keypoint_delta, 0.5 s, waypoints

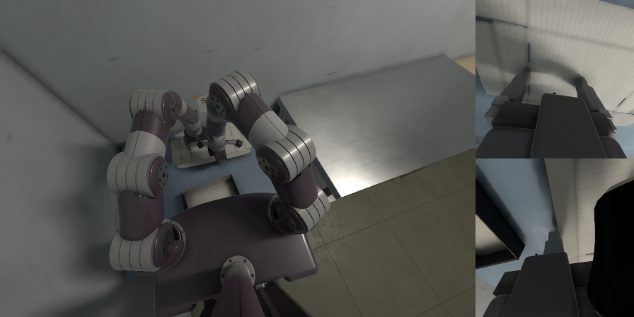R -77 735 372, 3 100 -4, -23 5 97, 0. L -195 755 469, 0 100 0, 97 0 24, 94. Base. Camera 769, 0 89 46, 100 0 0

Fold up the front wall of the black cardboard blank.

R502518490500500497498499506 L499510498506499499497500499 B500500500
